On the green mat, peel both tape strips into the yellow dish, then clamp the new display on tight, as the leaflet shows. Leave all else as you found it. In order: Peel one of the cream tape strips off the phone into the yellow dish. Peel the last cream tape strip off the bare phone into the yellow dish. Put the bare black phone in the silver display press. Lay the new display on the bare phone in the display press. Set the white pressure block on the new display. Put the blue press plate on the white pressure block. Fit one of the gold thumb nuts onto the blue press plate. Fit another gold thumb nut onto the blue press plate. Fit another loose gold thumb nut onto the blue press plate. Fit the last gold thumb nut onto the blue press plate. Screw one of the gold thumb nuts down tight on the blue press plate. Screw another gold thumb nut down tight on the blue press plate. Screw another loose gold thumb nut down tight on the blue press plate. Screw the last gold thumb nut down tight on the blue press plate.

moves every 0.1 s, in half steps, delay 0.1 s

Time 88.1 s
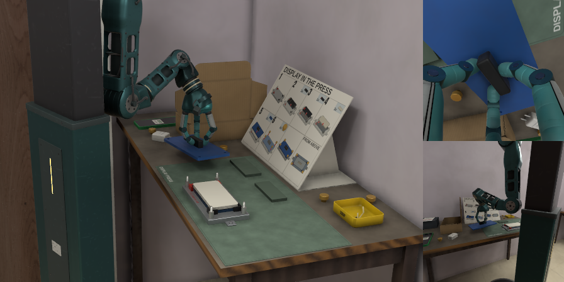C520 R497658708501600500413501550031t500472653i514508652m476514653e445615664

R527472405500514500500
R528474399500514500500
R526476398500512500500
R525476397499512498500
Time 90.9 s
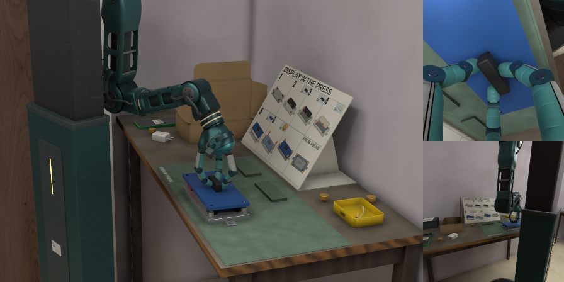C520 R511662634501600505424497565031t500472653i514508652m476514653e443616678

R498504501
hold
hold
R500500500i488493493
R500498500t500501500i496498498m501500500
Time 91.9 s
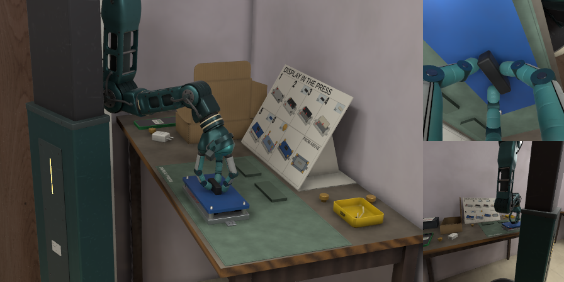C520 R511662634501600505424498565036t500470653i516509653m474515653e443616678

hold
R500496500t500502500i502501500m501499500
R500480500t500505499i505503500m504498499
R503458501t500505500i505503500m505497499
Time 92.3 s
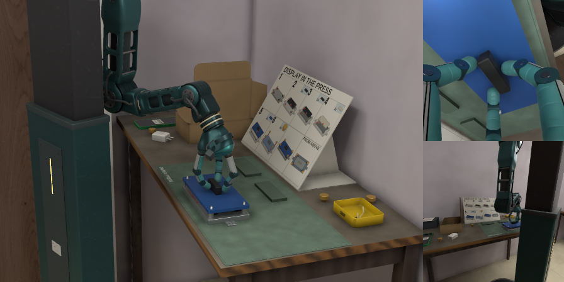C520 R511662634501600505424498565040t500468653i519511652m472516653e443616678

R519436501501502497500t500503500
R542424503502506495500
R574428504502508495500
R601438508502506495500
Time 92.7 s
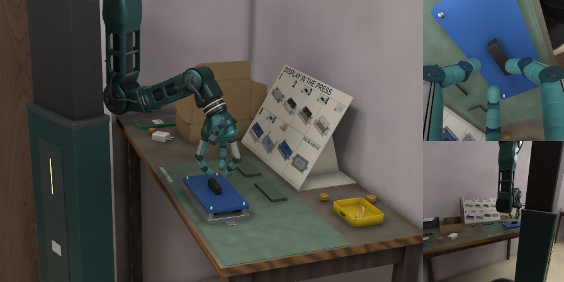C520 R517648635504600505425500567038t500472653i523513652m476514653e452616673

R617448508502506495500
R620452509502506495500
R619454507502504495500
R617454508502502495500
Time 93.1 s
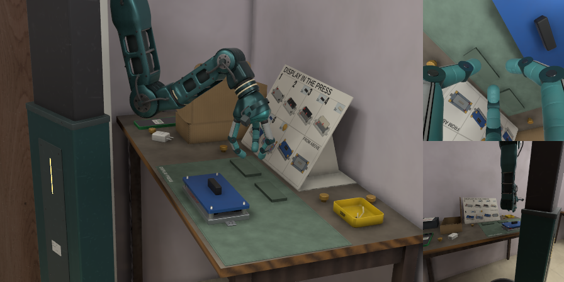C520 R541637636507600505428501570038t500472653i523514652m476514653e474613665

R617454508501502493500
R618452510
R618452510499500494500
R618452510501500493500
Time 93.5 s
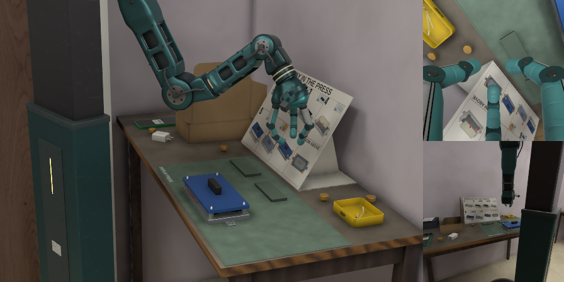C520 R566627638511599506429503571038t500472653i523514652m476514653e495603662

R617454508501502493500
R617452508
R617452508499500494500
R617452508501500493500
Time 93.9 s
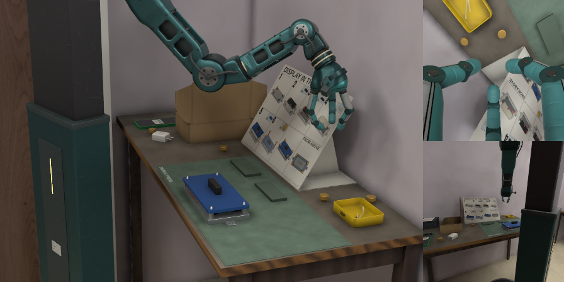C520 R591618640514599506430505571038t500472653i523514652m476514653e514587661

R610456507
R599458507500502496500
R571470506499502494500
R542482503
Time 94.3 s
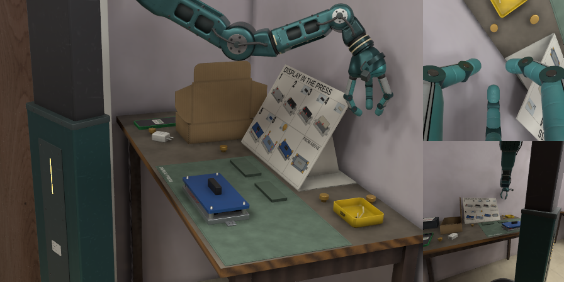C520 R613609642516598507430506572038t500472653i523514652m476514653e528565661

R516494501
R504498500
hold
hold
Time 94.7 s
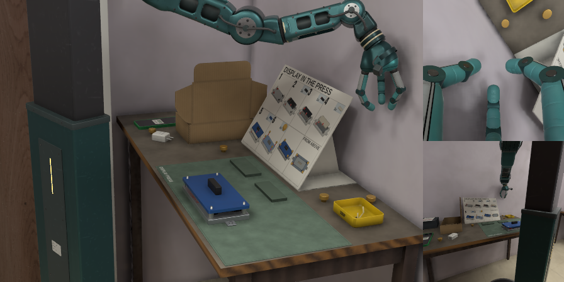C520 R617607642518598506431508572038t500472653i523514652m476514653e530562661

hold
R499506498
R499514498e500514500
R500526500e502528499
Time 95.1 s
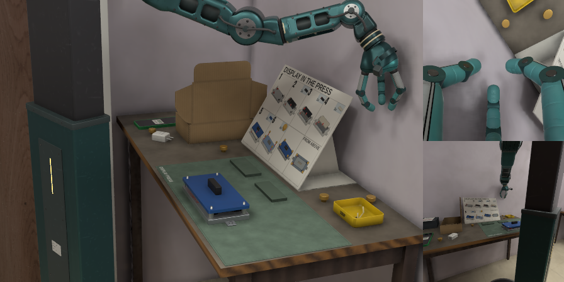C520 R617608642518598506431508572038t500472653i523514652m476514653e530563661

R500536500e502540499
R501544502e500544500
R500554500e500546500
R500554500e500546500
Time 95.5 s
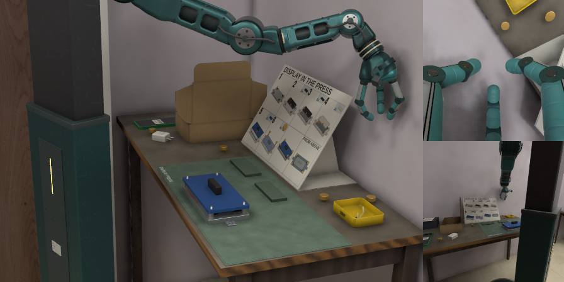C520 R617616642518598506431508572038t500472653i523514652m476514653e530572661

R500548500e500546500
R500544500e500544500
R500544500e500542500
R500540500e500540500
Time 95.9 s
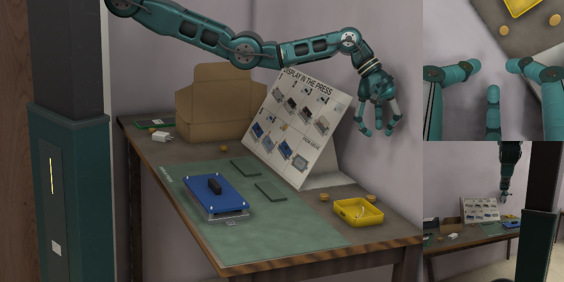C520 R617626642518598506431508572038t500472653i523514652m476514653e529580661

R500538500e500542500
R500542500e500544500
R500542500e500544500
R498542501e500544500
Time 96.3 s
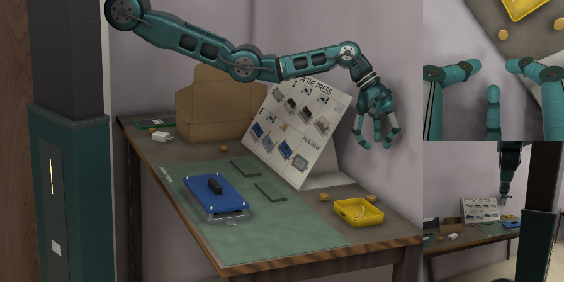C520 R617636642518598506431508572038t500472653i523514652m476514653e529591661

R500538500e500540500
R500542500e500540500
R500540500e500540500
R498540501e500542500
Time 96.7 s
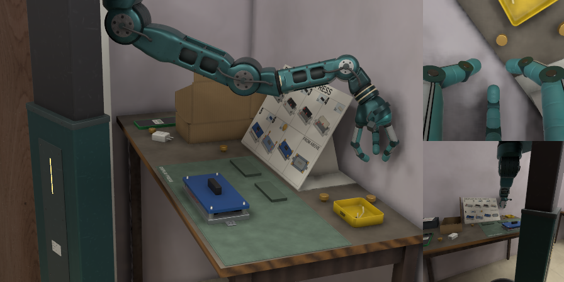C520 R617643642518598506431508572038t500472653i523514652m476514653e529597661

R500540500e500540500
R500542500e500540500
R500540500e500540500
R500538500e500540500
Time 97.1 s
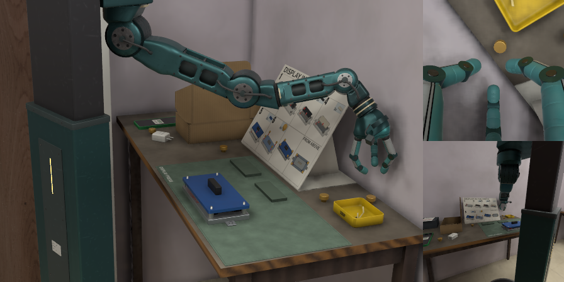C520 R617653642518598506431508572038t500472653i523514652m476514653e529608661

R500532500e502540499
R500524500e502534499
R500512500
hold
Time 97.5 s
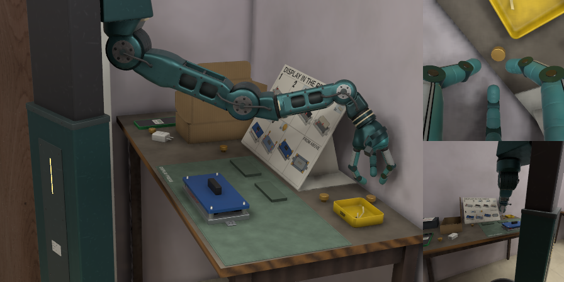C520 R617659642518598506431508572038t500472653i523514652m476514653e530614661

hold
hold
hold
R500506500
